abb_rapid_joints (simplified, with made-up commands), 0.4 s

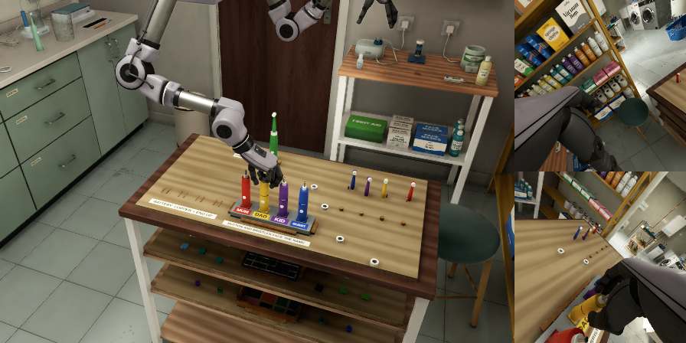R joints -28 27 107 28 -41 -7, 326 -379 147, 0 -1 -100, 98 21 0, 33, tips 15 23 124, 23 71 125, 5 71 125, -11 40 66, -27 38 60. L joints 24 2 120 2 -107 1, 520 278 461, 0 0 -100, -100 0 0, 96, tips 15 12 123, 26 -105 124, 5 -106 125, -16 -106 122, -40 -102 103. Torso joints 781. Base. Camera 679 -1402 953, -28 77 -58, 94 35 0
T_ROB_R: MoveAbsJ [-27.6,27.1,107.0,27.7,-41.0,-6.5], v10, fine, tool0;
T_ROB_R: g_MoveTo 32.9;
T_ROB_R: Set_thumb [15.1,23.1,124.0];
T_ROB_R: Set_index [22.7,71.2,125.0];
T_ROB_R: Set_middle [5.0,70.7,125.2];
T_ROB_R: Set_ring [-11.3,40.2,66.1];
T_ROB_R: Set_little [-27.1,37.8,59.6];
T_ROB_L: MoveAbsJ [24.3,2.1,119.8,2.2,-107.1,1.1], v10, fine, tool0;
T_ROB_L: g_MoveTo 96.0;
T_ROB_L: Set_thumb [15.0,12.0,123.1];
T_ROB_L: Set_index [25.9,-105.4,124.4];
T_ROB_L: Set_middle [5.0,-106.2,125.3];
T_ROB_L: Set_ring [-16.1,-106.3,121.7];
T_ROB_L: Set_little [-39.7,-102.0,103.2];
Set_torso [781.4];
Set_base [0.0,0.0,0.0];

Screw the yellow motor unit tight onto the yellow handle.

T_ROB_R: MoveAbsJ [-15.9,37.9,97.7,71.7,-63.8,-70.5], v500, fine, tool0;
T_ROB_R: g_MoveTo 31.3;
T_ROB_R: Set_thumb [15.3,23.4,124.0];
T_ROB_R: Set_index [22.7,70.2,125.0];
T_ROB_R: Set_middle [5.0,68.7,125.1];
T_ROB_R: Set_ring [-11.4,40.2,66.2];
T_ROB_R: Set_little [-27.4,37.7,59.7];
Set_base [0.1,0.0,0.0];
